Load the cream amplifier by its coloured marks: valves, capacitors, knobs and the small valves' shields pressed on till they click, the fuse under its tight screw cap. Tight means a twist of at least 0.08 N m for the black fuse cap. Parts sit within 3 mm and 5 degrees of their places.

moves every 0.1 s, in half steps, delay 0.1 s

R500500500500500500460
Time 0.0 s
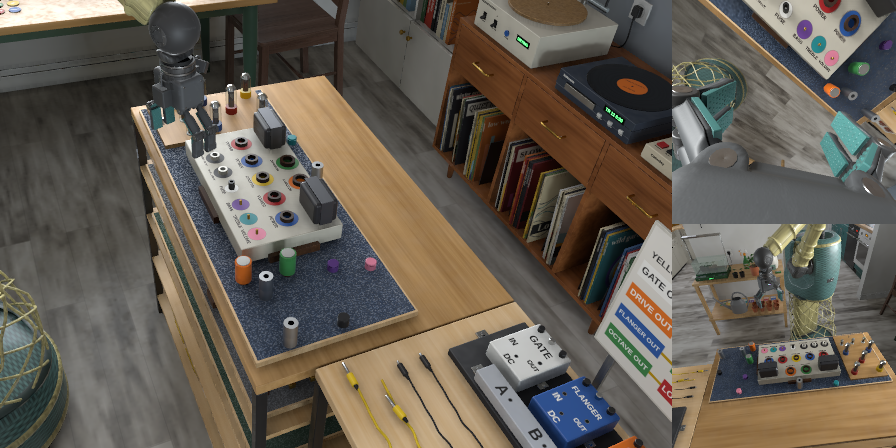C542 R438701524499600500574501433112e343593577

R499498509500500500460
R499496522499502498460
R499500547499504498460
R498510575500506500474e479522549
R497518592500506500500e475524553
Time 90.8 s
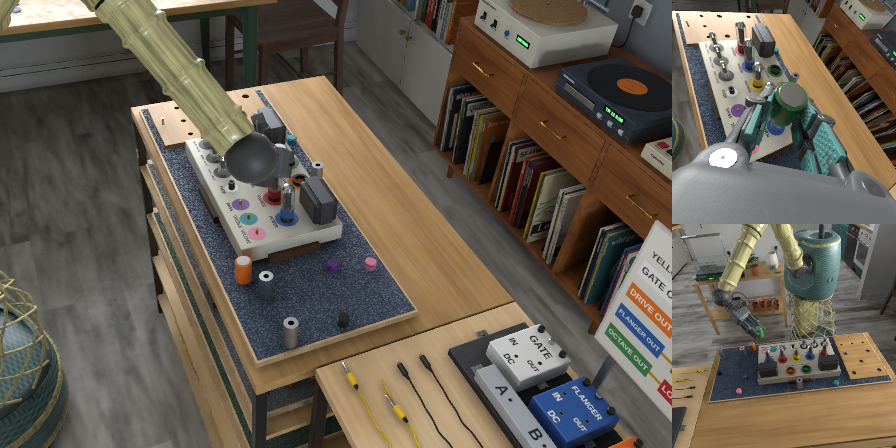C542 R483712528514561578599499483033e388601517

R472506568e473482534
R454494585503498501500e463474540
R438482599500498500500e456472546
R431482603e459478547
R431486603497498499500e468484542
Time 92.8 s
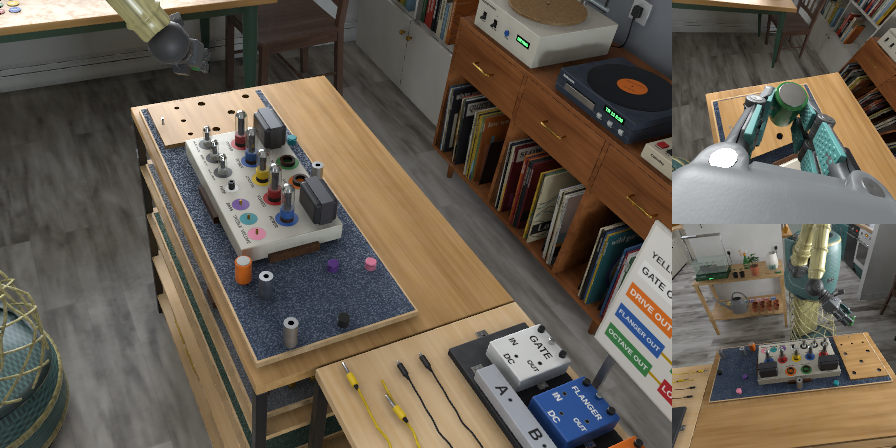C542 R427716627508560579599500489033e345589568

R462566570e510532560
R469580559e525542563
R480590547e537550566
R489592531e544554561
R494588521
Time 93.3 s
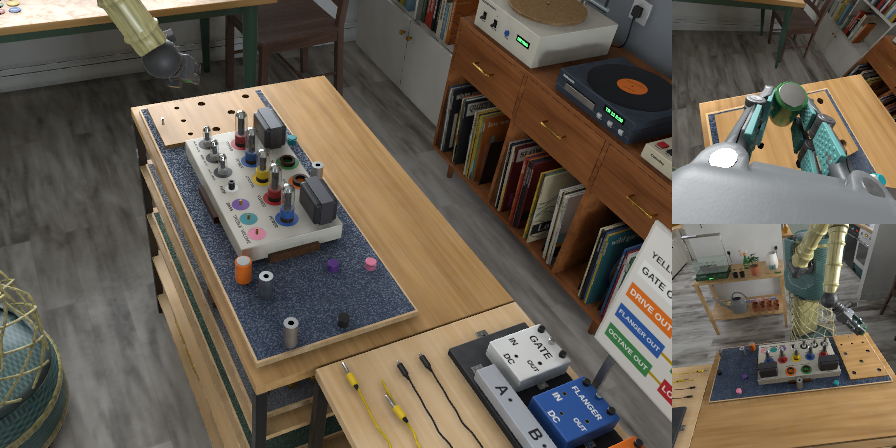C542 R418737644508560579599500490033e349599585

R497572511
R499554504500500500500
R500538500
R499528498
R499516498
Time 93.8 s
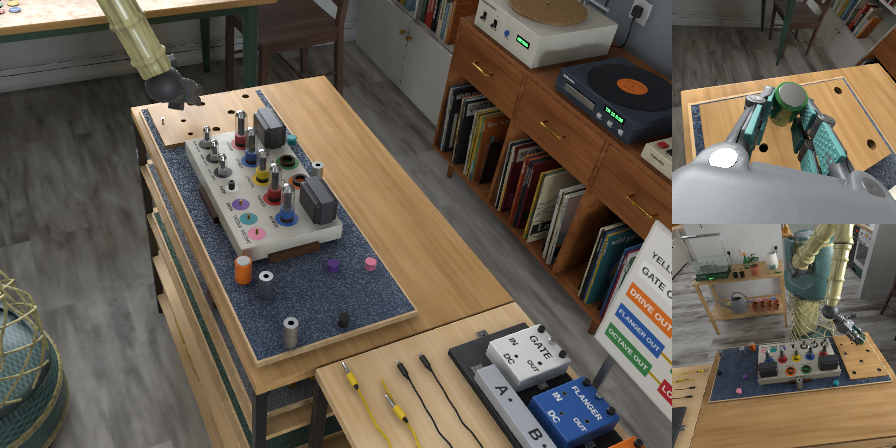C542 R418754646508560579599500490033e359610595

hold
hold
hold
R498502501
R498506501
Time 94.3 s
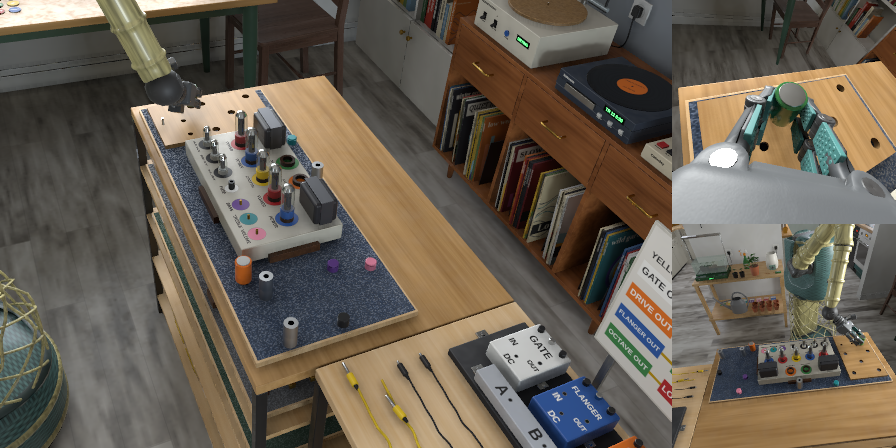C542 R418755646508560579599500490033e360612596

R500510500
R500510500
R500510500
R500510500
R498510501
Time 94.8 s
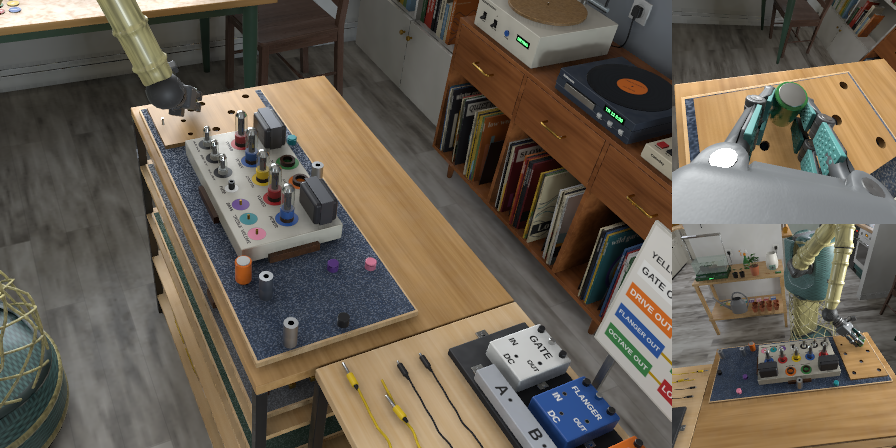C542 R418758646508560579599500490033e361614598

R498510501
R500508500
R500504500
R499504498
R499504498
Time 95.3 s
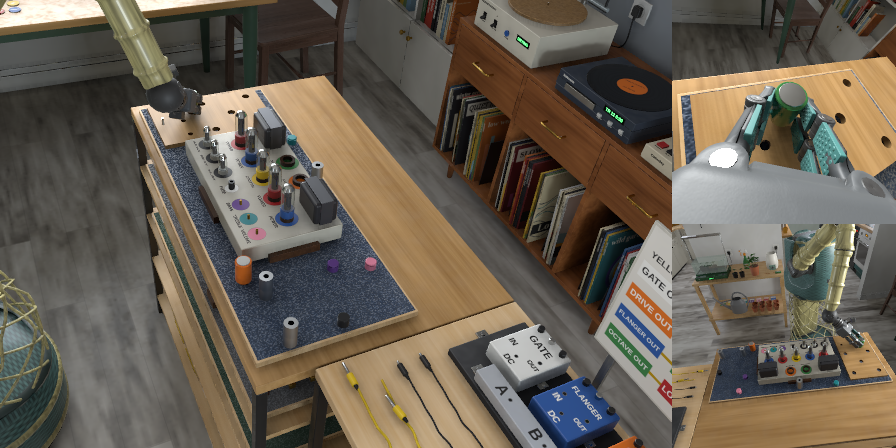C542 R418760646508560579599500490033e363616599

R500504500
R500500500
hold
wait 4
R498500501500500500518
R498498501
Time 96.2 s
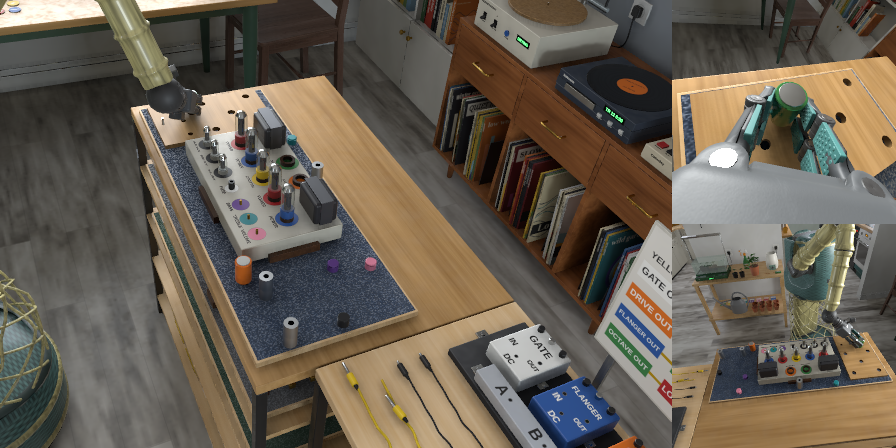C542 R418760646508560579599500490033e363616599

hold
hold
hold
hold
R500484500
R499466498
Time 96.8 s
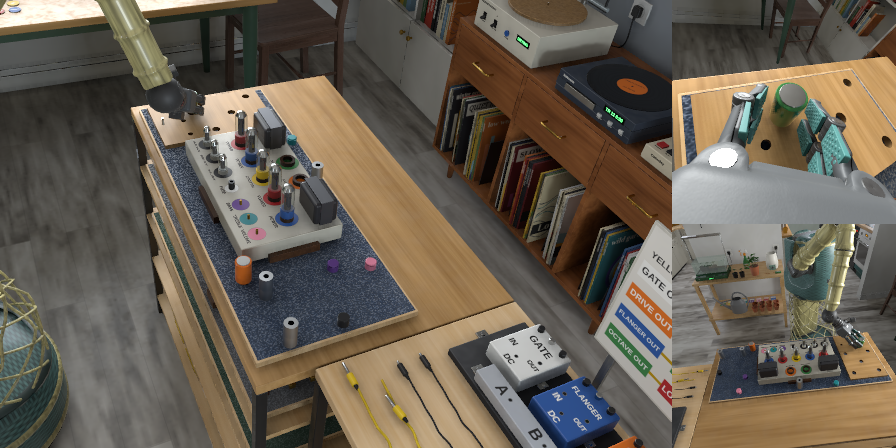C542 R418760646508560579599500490051e363616599

R501438489496502499500
R503418476492504501500
R505418452488504502500
R508432430485504501500
R511452414485506501500
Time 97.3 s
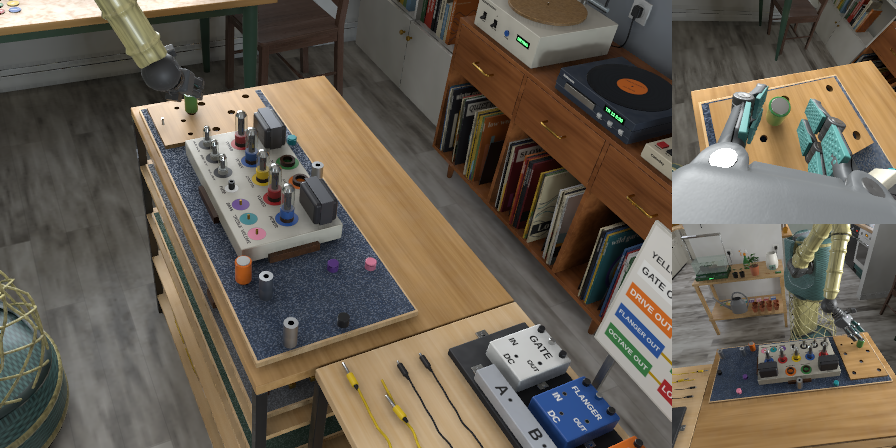C542 R418743640510565576599500487051e352602589

R513470405486506503500
R511484399484506503500e486476465
R512494397482506504500e489482474
R514500396482506504500e496488480
R516504396480506504500e499492485
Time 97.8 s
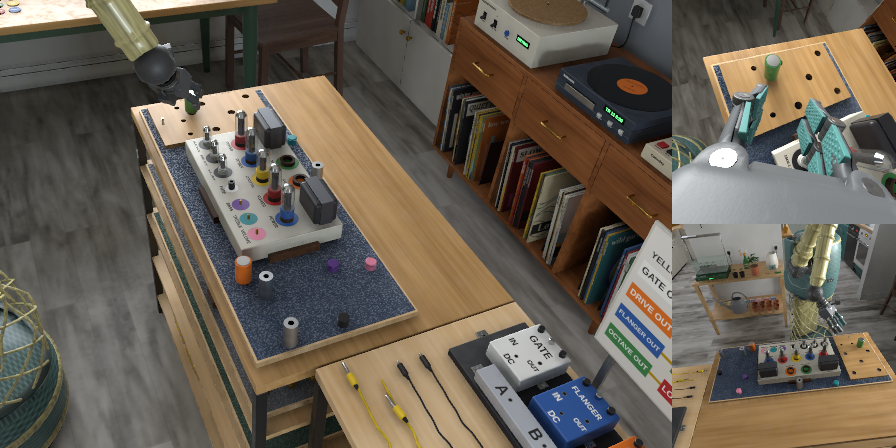C542 R422735613512575565598500482051e346593577

R517506393480508504500e503496491
R520506394480508504500e507500496
R523506398480508504500e511504501
R525506399478508505500e516508505
R530506399479508507500e523512511
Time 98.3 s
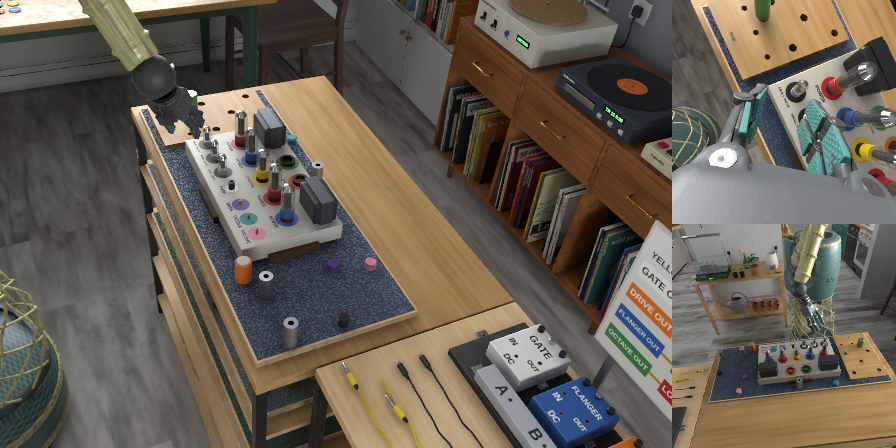C542 R427736584513585551597500475051e347592573

R533506398479508507500e528518514
R536506399478506505500e532522515
R539506401478506505500e539524516
R541506402481508506500e546528516
R544506403481508506500e551532515
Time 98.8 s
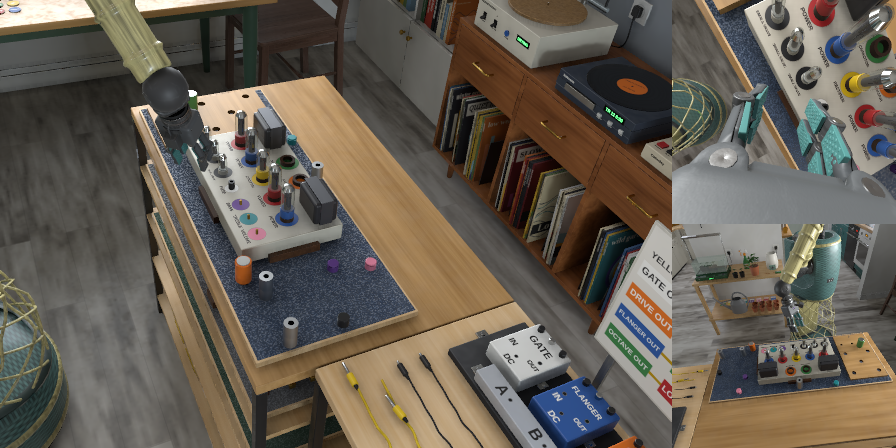C542 R436737557511594534595500469051e356596575

R549506406481508506500e555534513
R551506407481508506500e560538509
R551506407481506506500e561540507
R554506408483506506500e564542502
R556508410483506506500e568544496
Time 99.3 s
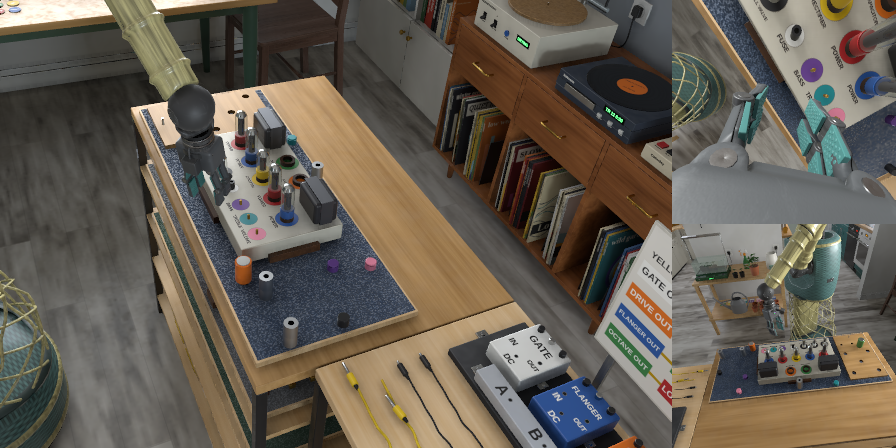C542 R449739530506598517593501462051e371605576

R556510410485506505500e571546491
R554514410485506505500e571548485
R552520415487506504500e570550481
R544530429489504504500e565548480
R532538445491502503500e555544482
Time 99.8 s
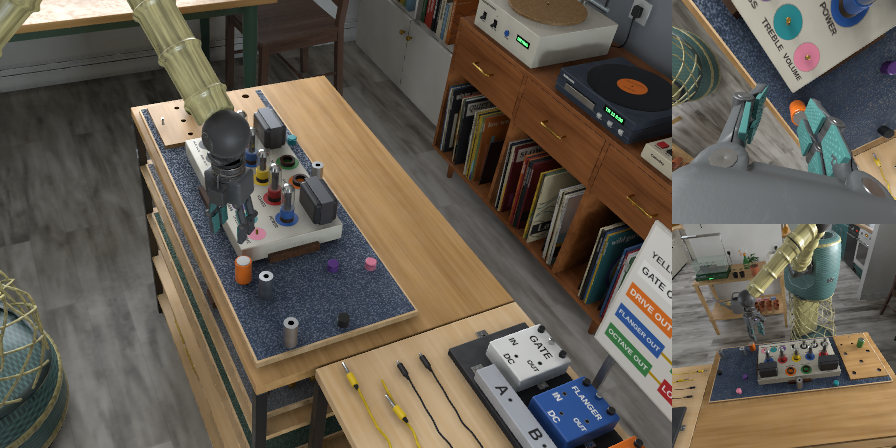C542 R464742506501600504590501457051e390617572

R517536469e537532490
R505528490
R498512501
hold
R499500503
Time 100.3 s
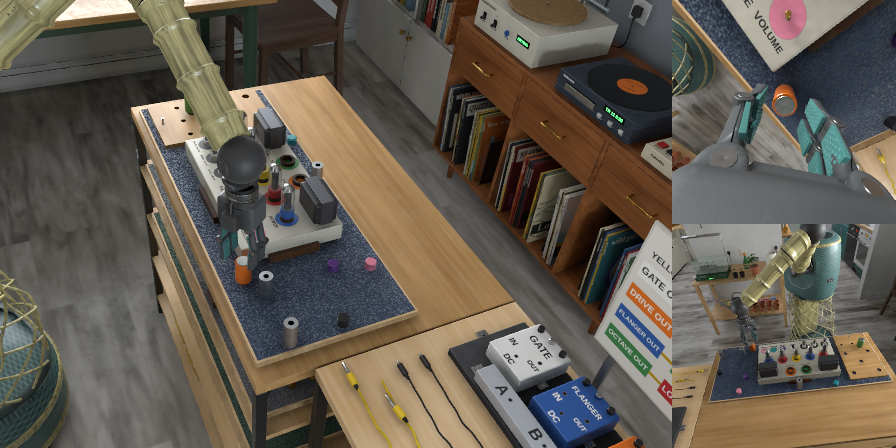C542 R469750498500600500590500456051e399623569

hold
R500500500
hold
R500504500
R501512502
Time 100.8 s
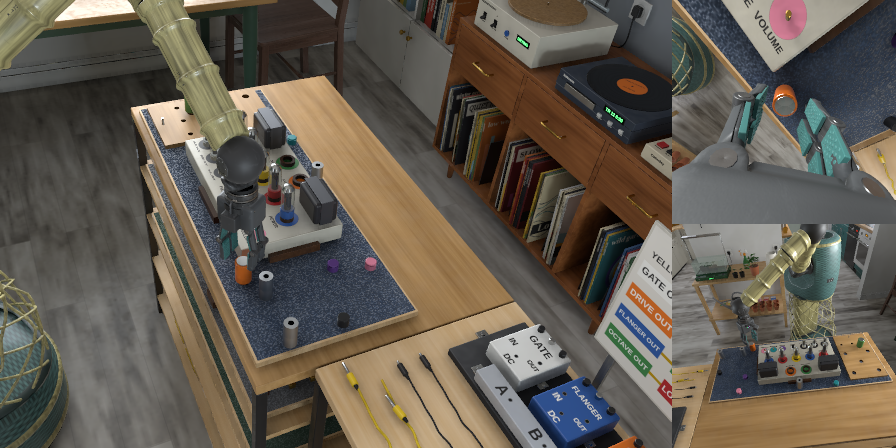C542 R469750498500600500590500456051e399624569

R501526502
R500540500
R500542500e520522496
R500530500
R499516503
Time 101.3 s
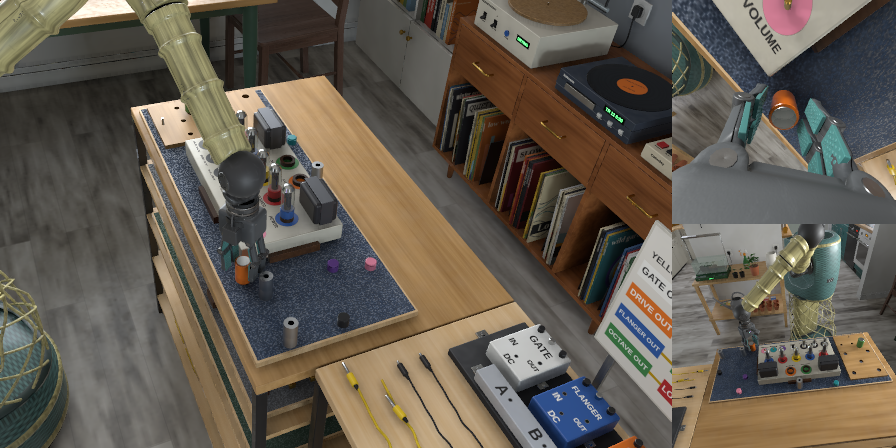C542 R470759498500600500590500456051e403627568

hold
R497500499
R498500501500500500468
hold
R500498500
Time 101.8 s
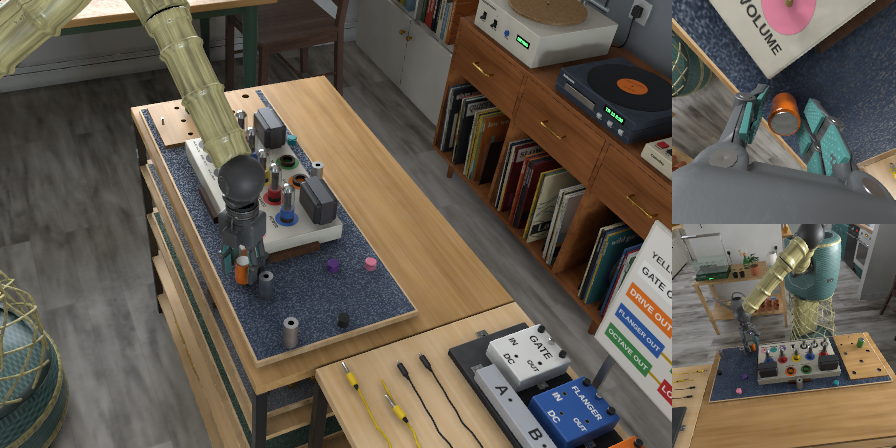C542 R469760499500600500590500456041e404628567

hold
hold
hold
R498482501500502500500
R498462501500504500500
R500434506500508500500e473480522
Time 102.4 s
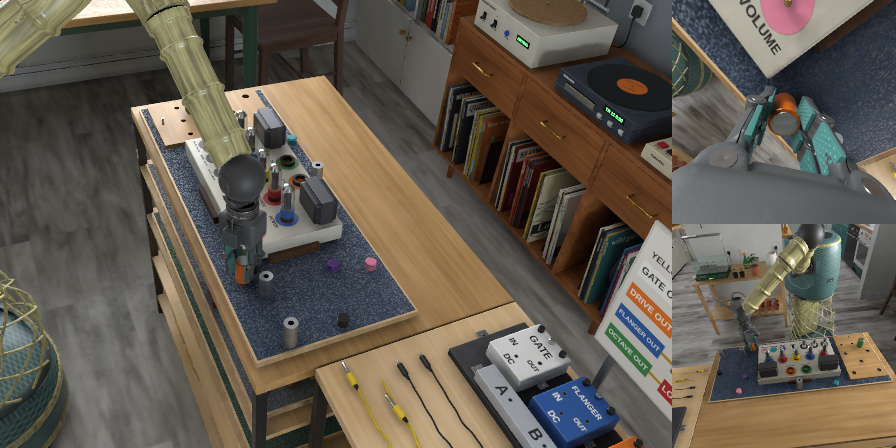C542 R470759498500600500589500455031e403627567

R502410512500510500500e463478534
R506398523500512500500e456476538
R510400535500516500500e456482540
R516406547500518500500e460490545
R521418563501518502500e463498548
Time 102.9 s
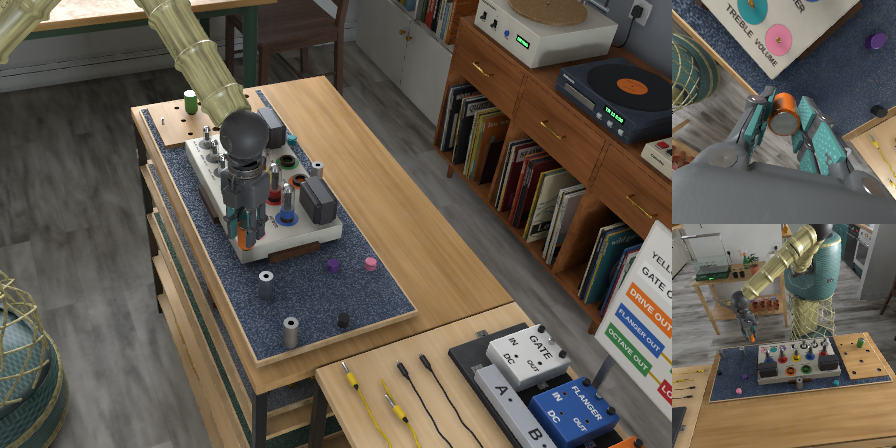C542 R471736503501600500584500446031e393621576

R528434577501520502500e470508550
R531448587500520500500e475516551
R534464594500520500500e479522551
R535476598500522500500e485528549
R535488600502522499500e490532546
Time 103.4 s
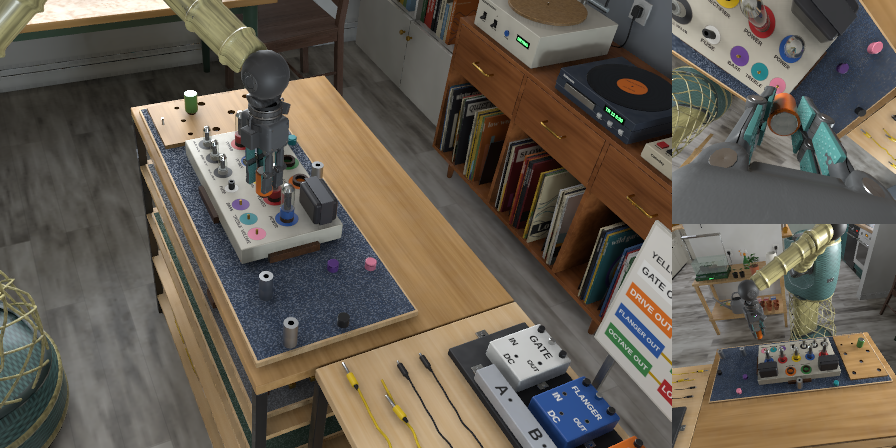C542 R479719525500600499572500431031e384624590

R536498602502520499500e493536542
R535508600502520499500e496538539
R535516600502520499500e499540536
R534530596502518499500e503544535
R532546589502516499500e507550534
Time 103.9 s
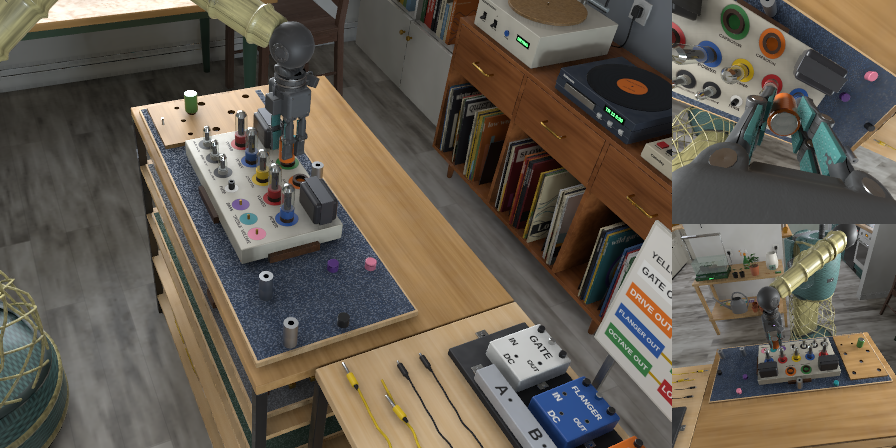C542 R489719552499600500557500418031e382635602

R526566571502516499500e511552528
R517580551502514499500e514550523
R509574527501510497500e511538515
R503558509501506497500e509528509
R498540501
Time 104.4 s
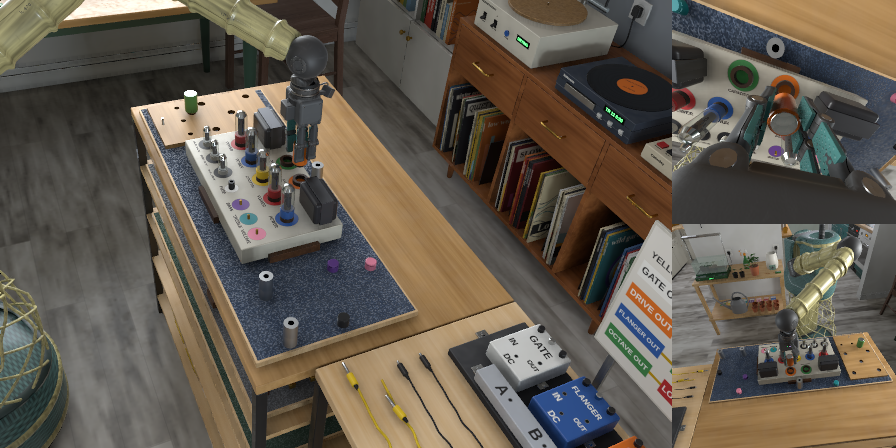C542 R495737570499600500545500411031e385648610

R499526498500500500500
R499514498
hold
hold
hold
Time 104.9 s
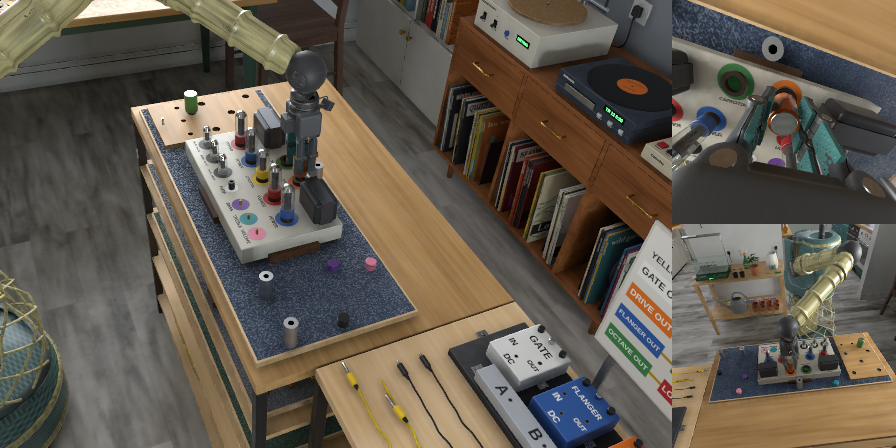C542 R495744570500600500544500410031e387651610

hold
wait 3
R500502500
R503508501
R503514501
R502516499
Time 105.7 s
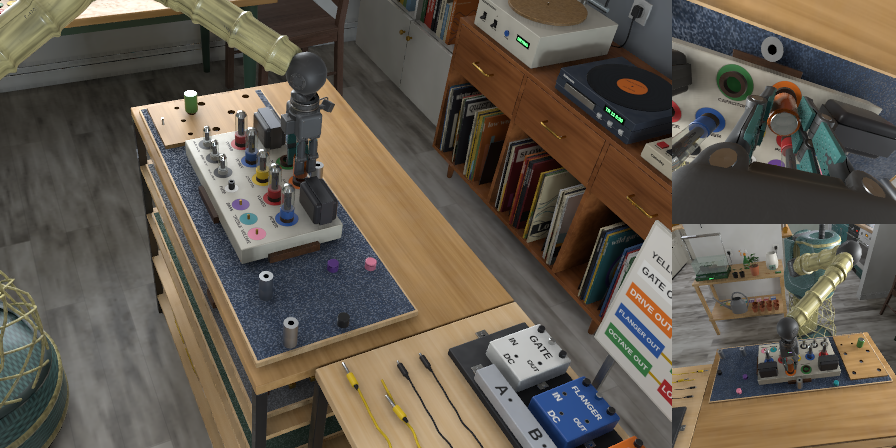C542 R496745570500600500544500410031e387652610

R499516498
R498518501
R498518501e502514506
R498524501
R500524500
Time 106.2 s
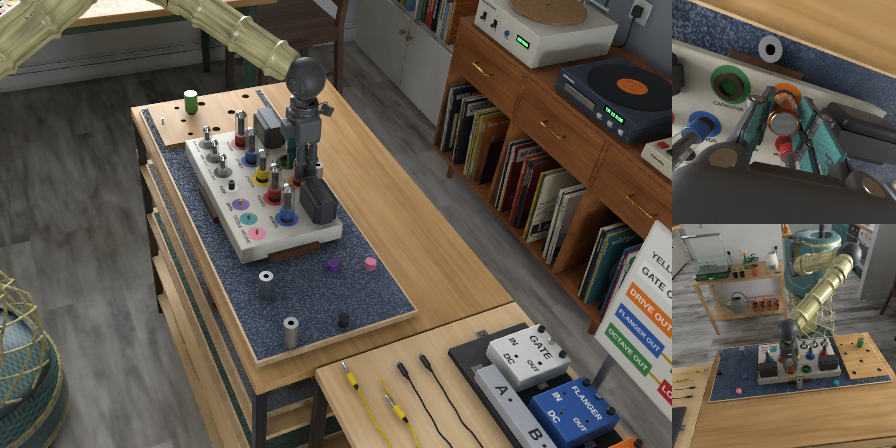C542 R496747570500600500544500410031e388653610

hold
hold
R498512501
R498504501501500502515
R498502501
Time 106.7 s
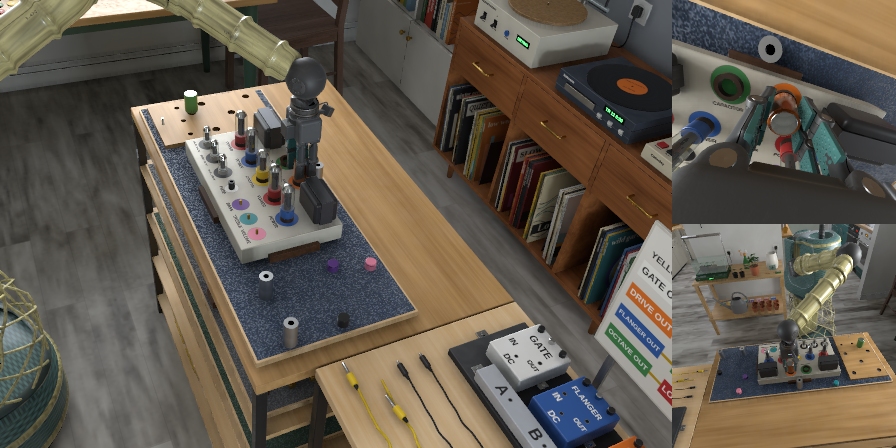C542 R496747570500600500544500410031e388654610

hold
hold
hold
R500496500
hold
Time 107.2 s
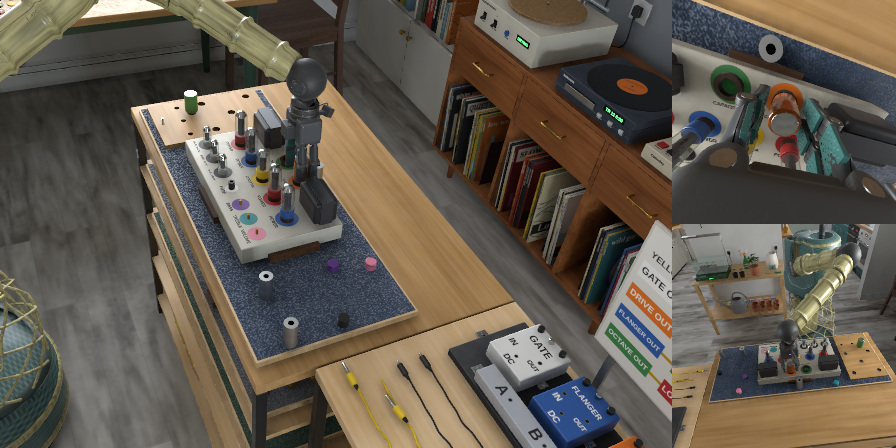C542 R496748570499600500544500410046e388653610

hold
hold
R498486501
R498466501e490488501
R496438501e484478501
R492418507e477466499
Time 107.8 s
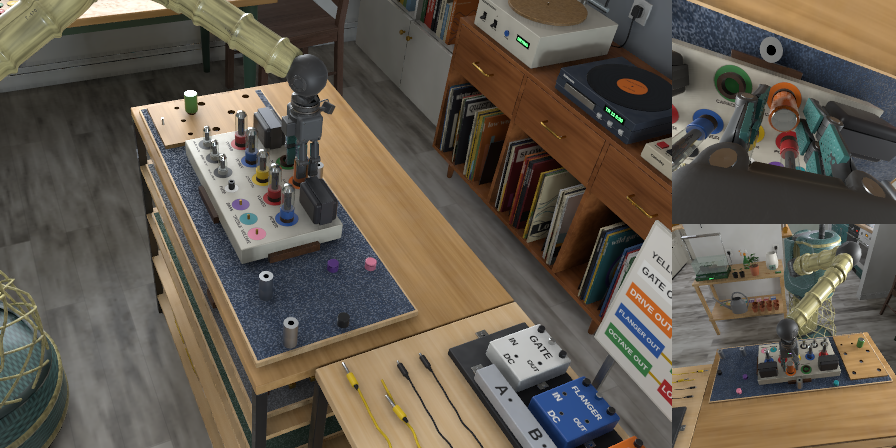C542 R496744570500600500544500410046e387652610

R481408519e463458504
R471414527e456456506
R479448520e471450489
R494484506e490444465
R502502499500502500500e501442453
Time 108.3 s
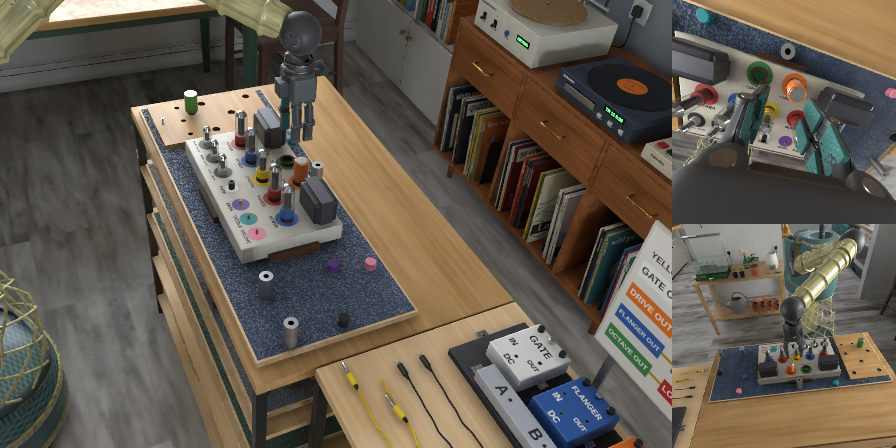C542 R491723574500600500544500410046e379640609

Re503444451
Re504446448
Re505450446
Re506452443
Re509456440
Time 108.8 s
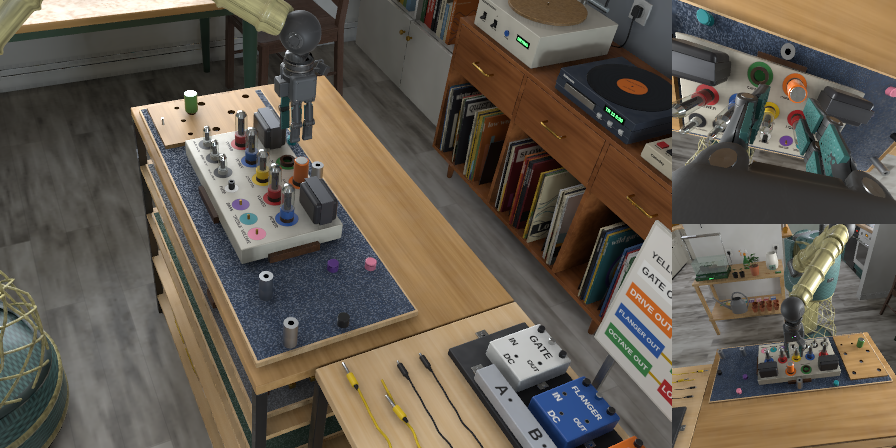C542 R491724574500600500544500410046e380625596

R500498500e509458440
Re509462440
Re511466437
Re513470437
Re513472437
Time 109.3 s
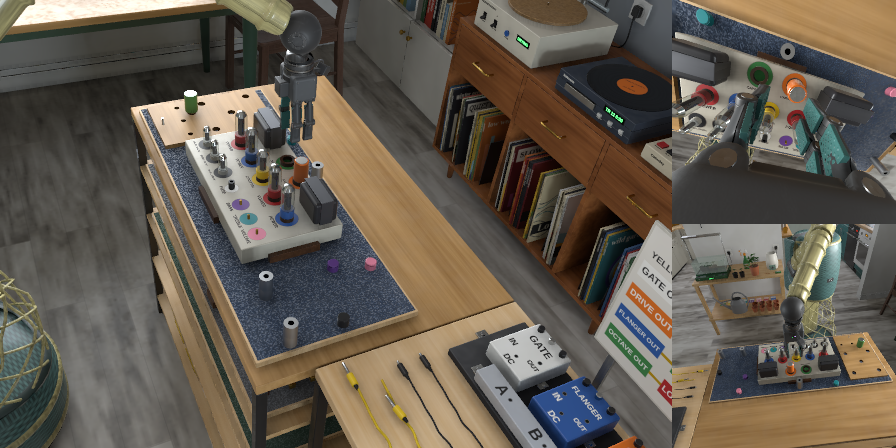C542 R491724574500600500544500410046e383614579

Re514476434
R498498501e514480434
Re515482436
Re516484435
Re518488435
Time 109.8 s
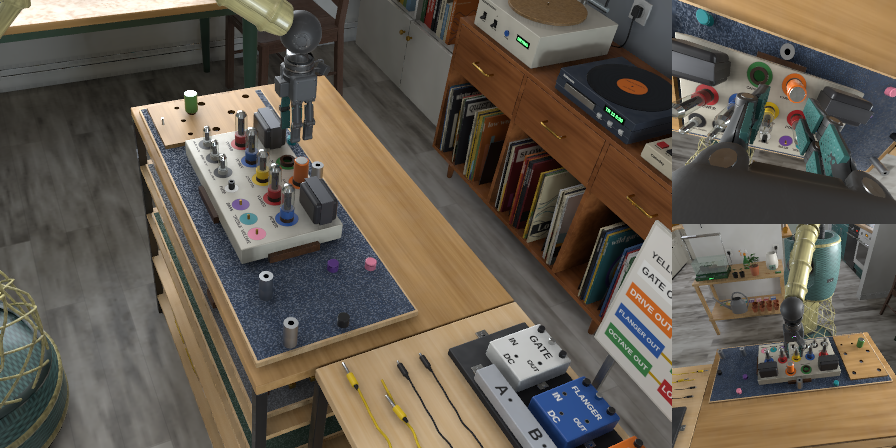C542 R492724574500600499544500410046e386608561

Re518492435
R497498503502500499504e514494441
R473484526e489484472
R444470554e461472511
R429476572
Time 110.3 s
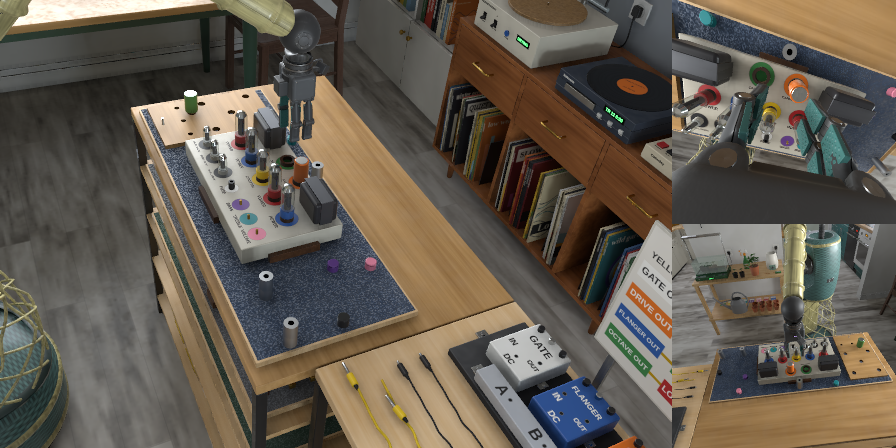C542 R490723576500600500544500410051e389605547

R425496578
R428510575
R432520569
R430520570
R428518575
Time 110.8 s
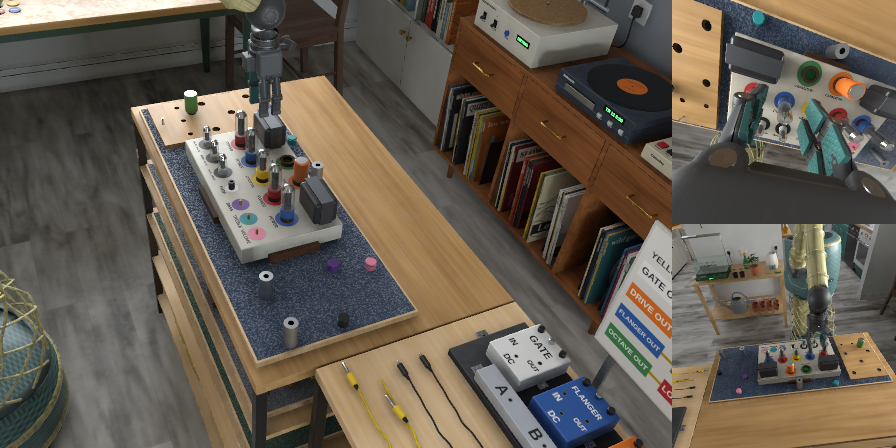C542 R470723596500600500544500410050e376599558

R426516575
R429518572
R430520570
R429520570
R429518572
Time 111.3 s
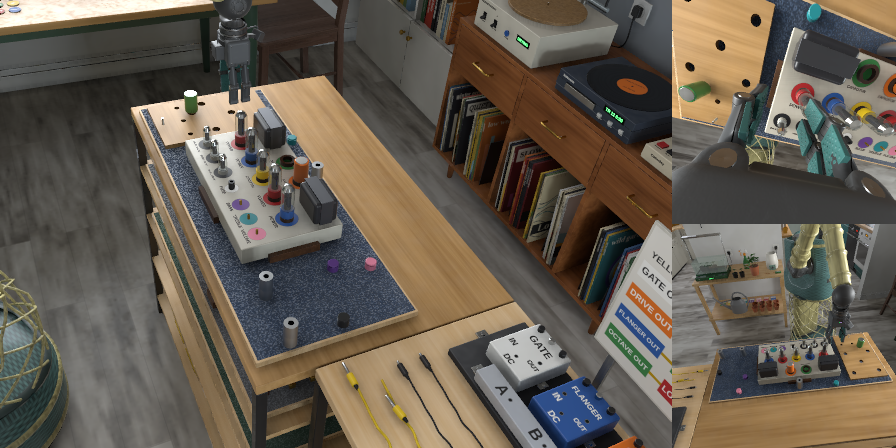C542 R450728616500600500544500410050e365598571

R427518573
R429520572
R431522571
R432528569
R434534566e467518547
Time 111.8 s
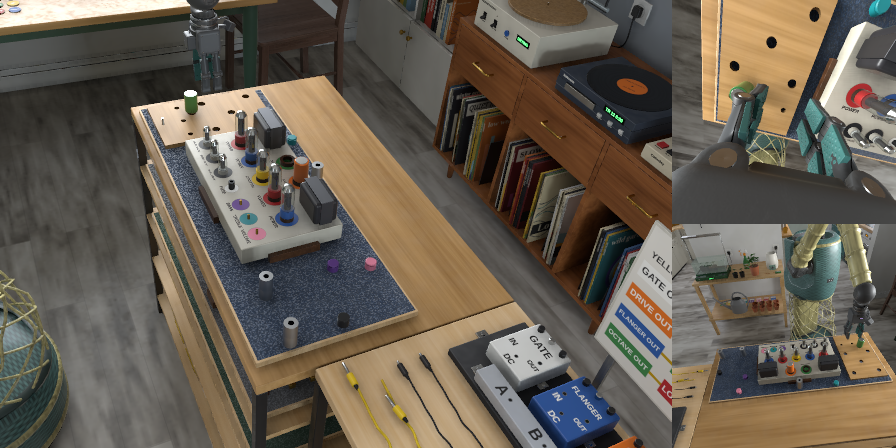C542 R431734636501600500544499410050e354600583

R446542554e479520543
R460546539e493520536
R479540520e505518522
R494528506e510514511
R500514500e509506503
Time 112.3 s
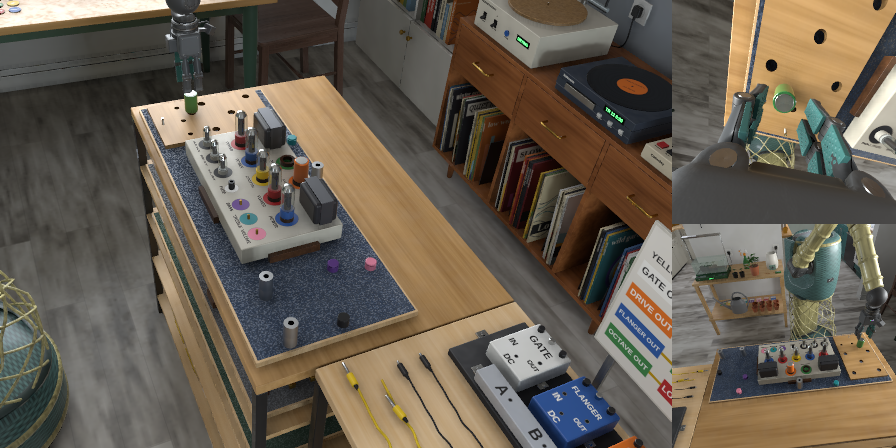C542 R418745649500600499544499410050e349605594

Re504502501
hold
hold
R501508497
R501520496
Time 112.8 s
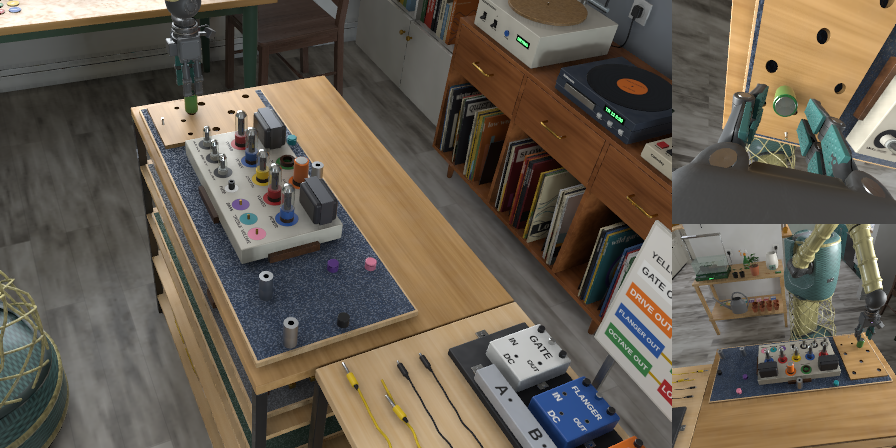C542 R418747649500600500544500410050e350606595

R499534498
R500544500
R500538500
R500524500
R500510500
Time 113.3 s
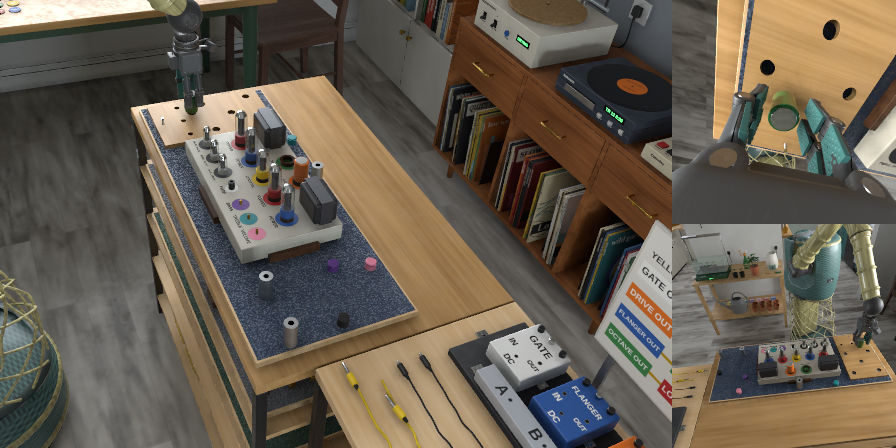C542 R418756648500600500544500410050e354610597

hold
hold
R498500501500500500468
hold
R500498500
hold
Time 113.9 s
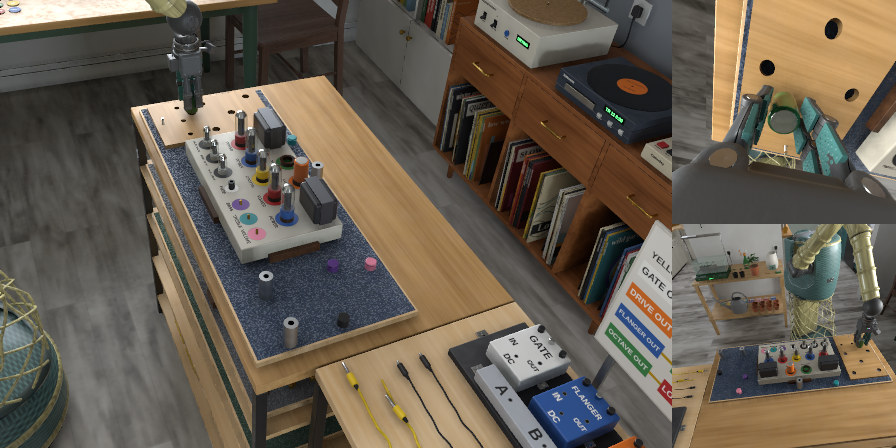C542 R418757648500600500544500410032e354610598

hold
hold
R500484500
R500466500
R507440496
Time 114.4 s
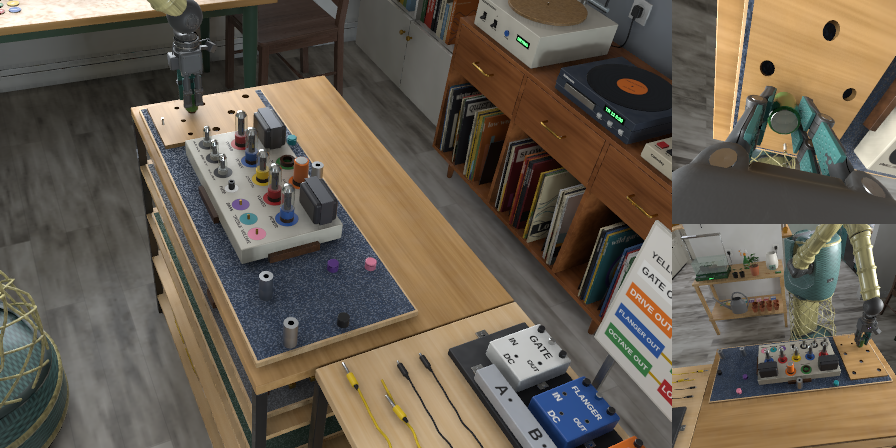C542 R418755648500600500544500410031e354610597

R518418492
R539414485
R558424477
R575444473
R586460467
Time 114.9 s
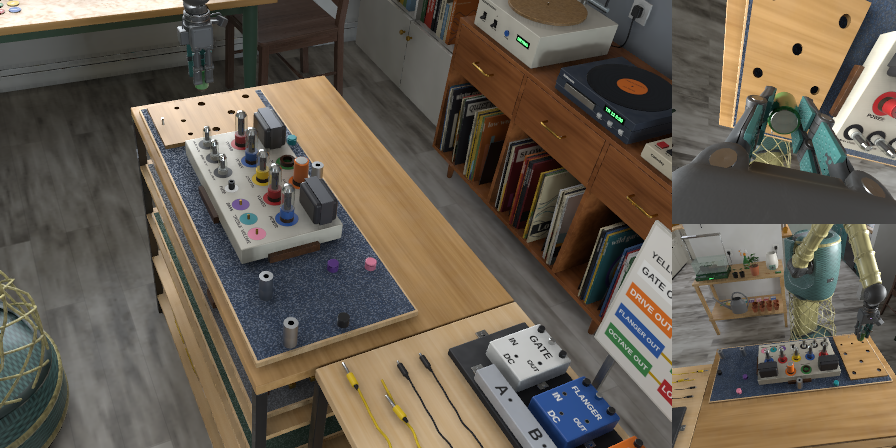C542 R429734644500600500544500410031e352602588

R591474463e550510479
R594484460e555514482
R590488455e555514475
R586488448e551512470
R581486439e547510465
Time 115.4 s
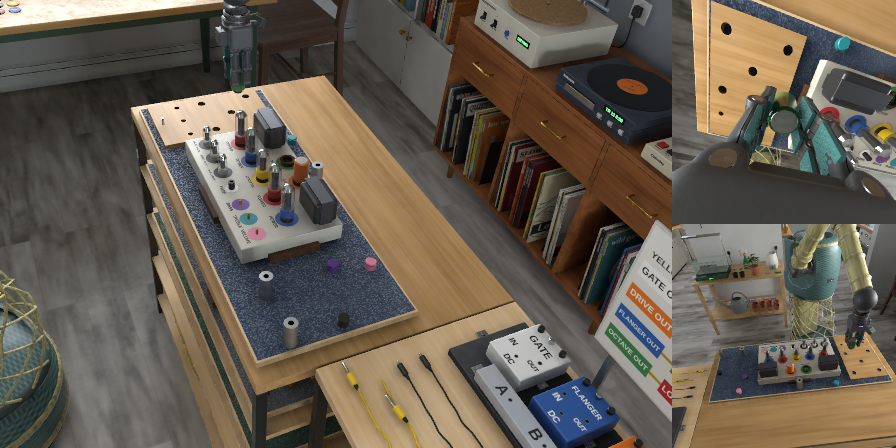C542 R454729633499600500544500410031e367605581

R575484433e544506462
R568486425
R562486420
R554488415
R550492410
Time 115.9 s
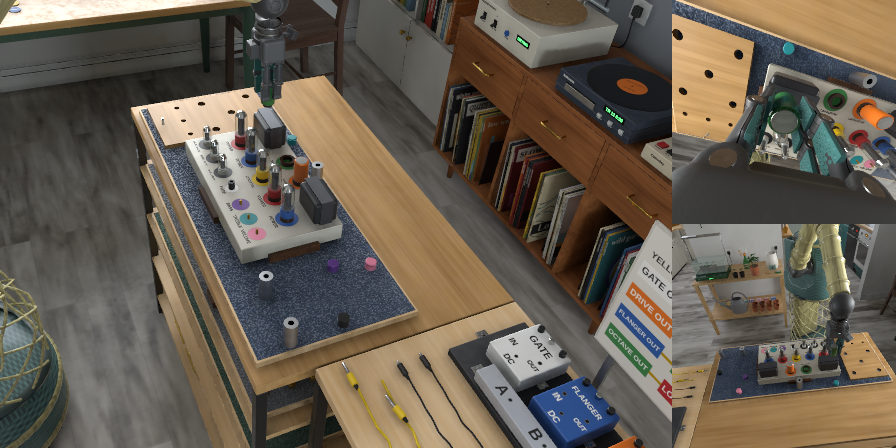C542 R474725613500600500544500410031e379606569

R546502411
R543518414
R537544429
R528564446
R515564470
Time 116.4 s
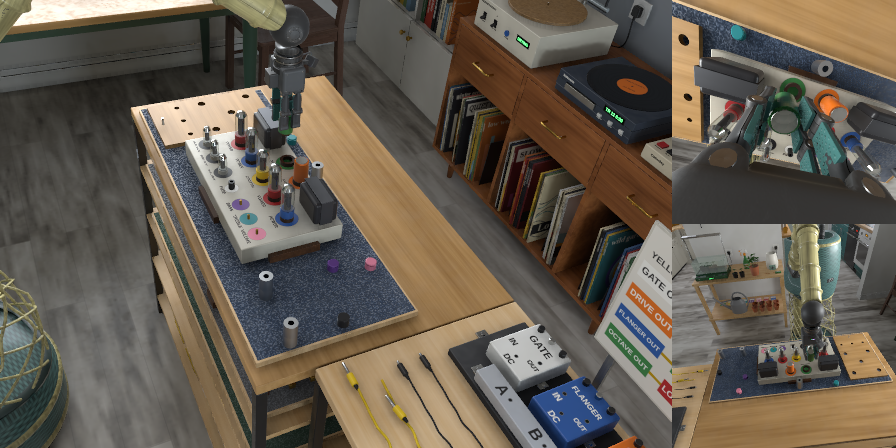C542 R486731590500600500544501410031e389608556

R505550490
R497534499
R496524501
R498512501
hold
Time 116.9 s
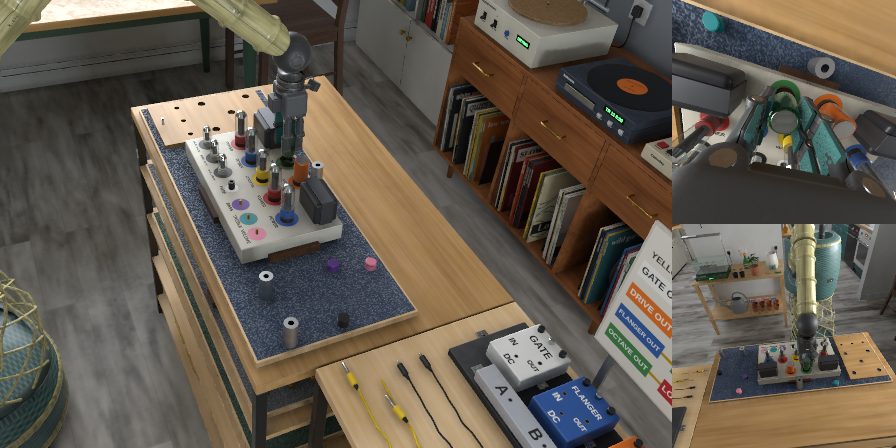C542 R487743588500600500544500410031e395613556

hold
hold
hold
R499504503
R499510503
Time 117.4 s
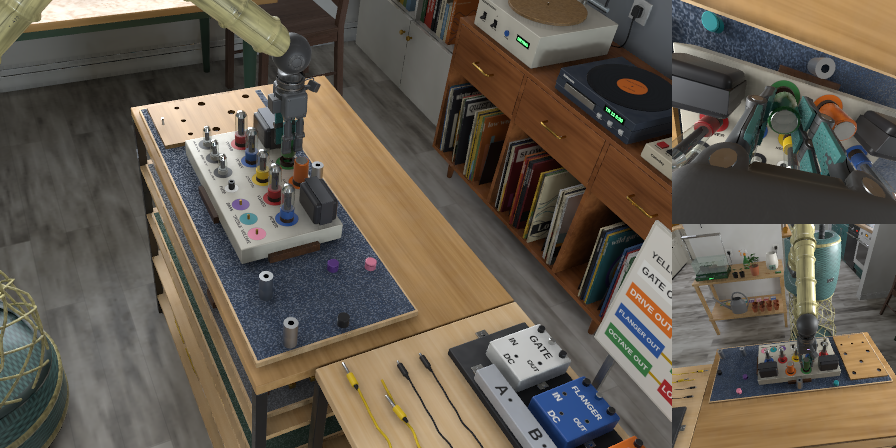C542 R487743588500600500544500410031e395613556

R498512501
R498514501
R498516501
R500520500
R500518500
